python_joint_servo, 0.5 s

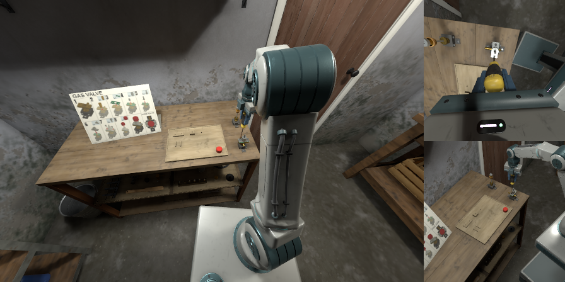R joints -25 20 -26 100 10 62 62, 543 32 223, 0 0 -100, -92 -40 0, 33. Torso joints 524. Camera 1 155 691, 64 5 -77, 7 -100 0
arm.servo_j([-0.428, 0.357, -0.454, 1.745, 0.175, 1.076, 1.078])
arm.gripper.move(0.033)
torso.move(0.524)

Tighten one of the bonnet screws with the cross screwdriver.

arm.servo_j([-0.235, 0.338, -0.215, 1.738, 0.076, 1.077, -0.079])
arm.gripper.move(0.023)
